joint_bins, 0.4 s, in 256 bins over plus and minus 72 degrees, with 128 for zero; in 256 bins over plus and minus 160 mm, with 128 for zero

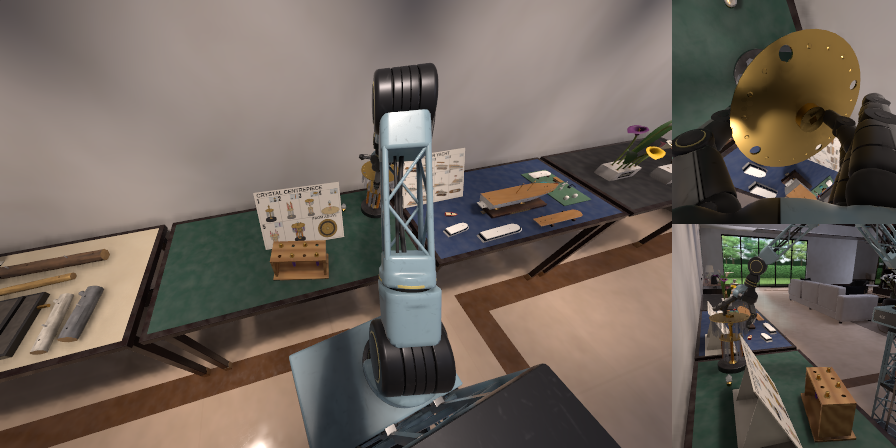R joints 19 42 -11 90 5 25 9, 817 -393 279, 33 -25 -91, 72 -56 42, 107, tips 0 -67 176, 30 108 170, 0 64 179, -30 98 175. Torso joints 664. Base. Head -22 48. Camera 14 173 964, 62 -25 -74, -38 -93 0

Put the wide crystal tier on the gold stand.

128 129 128 128 128 127 128 154 128 128 128 128 128 128 128 128 128 128 128 128 128 128 128 128 128 128
